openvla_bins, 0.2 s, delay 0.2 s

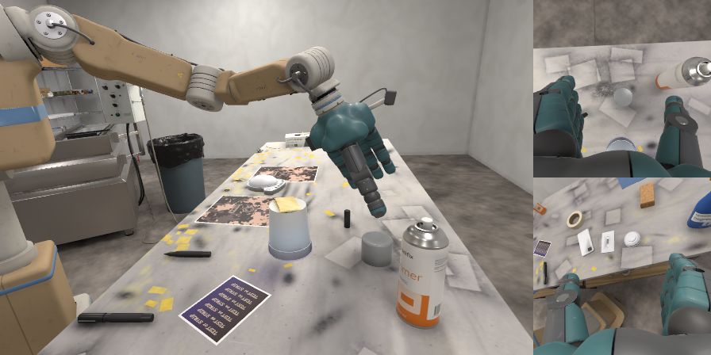R -572 235 31, 72 67 21, -34 60 -72, 156, tips 0 -96 181, 43 93 184, 14 93 184, -14 93 184, -43 93 184. L 218 17 601, 51 85 15, -27 32 -91, 156, tips 0 97 180, 43 -93 183, 14 -93 183, -14 -93 183, -43 -93 183. Camera 1345, -8 -95 -32

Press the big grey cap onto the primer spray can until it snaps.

128 128 128 128 128 128 255 128 128 128 128 128 128 128 128 128 128 128 128 128 128 128 130 139 132 126 130 121 251 128 122 128 128 134 128 128 134 128 128 134 128 128 134 128
